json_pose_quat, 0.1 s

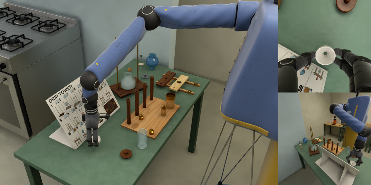R 735 292 65, 0 0 -100, -46 89 0, 50, tips 0 -36 176, 15 36 178, -15 36 178. Base. Camera 11 1191 1136, 38 -73 -57, -89 -46 0
{"arm": {"position": [0.735, 0.292, 0.065], "rotation": [0.001, 0.236, -0.972, 0.001], "gripper": 0.050, "thumb": [0.000, -0.036, 0.176], "index": [0.015, 0.036, 0.178], "middle": [-0.015, 0.036, 0.178]}, "base": [0.000, 0.000, 0.000]}

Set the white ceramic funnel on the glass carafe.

{"arm": {"position": [0.748, 0.250, 0.098], "rotation": [0.004, 0.236, -0.972, 0.000], "gripper": 0.035, "thumb": [0.000, -0.028, 0.174], "index": [0.015, 0.030, 0.176], "middle": [-0.015, 0.030, 0.176]}}
